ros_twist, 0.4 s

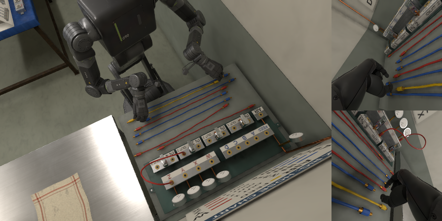R 335 -199 59, -3 -35 -94, 94 -33 10, 10, tips 16 29 124, 15 65 126, 6 44 74, -10 41 66, -21 39 60. L 423 263 83, 17 36 -92, -96 -13 -23, 11, tips 15 -29 125, 15 -65 125, 6 -44 74, -10 -40 66, -21 -39 60. Base. Camera 748 -270 1076, -33 18 -93, 62 79 -7

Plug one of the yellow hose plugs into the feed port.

right_twist: {linear: {x: -0.060, y: -0.065, z: -0.018}, angular: {x: -0.60, y: 0.30, z: 0.15}}
right_gripper: {position: 0.010}
right_thumb: {thumb_x: 0.000, thumb_y: 0.000, thumb_z: 0.000}
right_index: {index_x: 0.000, index_y: 0.000, index_z: 0.000}
right_middle: {middle_x: 0.000, middle_y: 0.000, middle_z: 0.000}
right_ring: {ring_x: 0.000, ring_y: 0.000, ring_z: 0.000}
right_little: {little_x: 0.000, little_y: 0.000, little_z: 0.000}
left_twist: {linear: {x: -0.010, y: 0.019, z: -0.043}, angular: {x: 0.54, y: 0.23, z: -0.34}}
left_gripper: {position: 0.011}
left_thumb: {thumb_x: 0.000, thumb_y: 0.000, thumb_z: 0.000}
left_index: {index_x: 0.000, index_y: 0.000, index_z: 0.000}
left_middle: {middle_x: 0.000, middle_y: 0.000, middle_z: 0.000}
left_ring: {ring_x: 0.000, ring_y: 0.000, ring_z: 0.000}
left_little: {little_x: 0.000, little_y: 0.000, little_z: 0.000}
cmd_vel: {linear: {x: 0.000, y: 0.000}, angular: {z: 0.000}}
